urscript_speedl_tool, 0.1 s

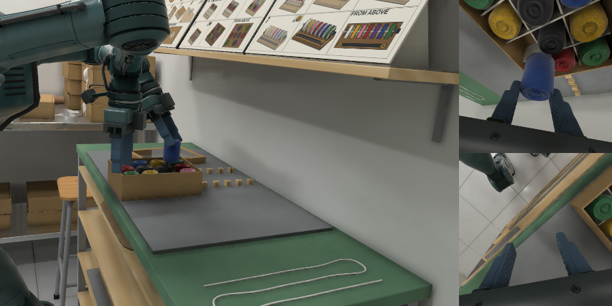R -208 243 883, -1 100 1, 7 -1 100, 57. L -124 225 1076, 54 83 -14, 25 0 97, 41. Base. Camera 369, 2 22 97, 100 -9 0

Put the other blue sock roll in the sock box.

speedl(in_tool([0.000, 0.000, 0.000, 0.00, 0.00, 0.00]), a=5) # right
rq_move(123) # right
speedl(in_tool([0.001, -0.066, 0.023, 0.07, -0.02, 0.13]), a=5) # left
rq_move(183) # left
set_base([0.000, 0.000, 0.00])
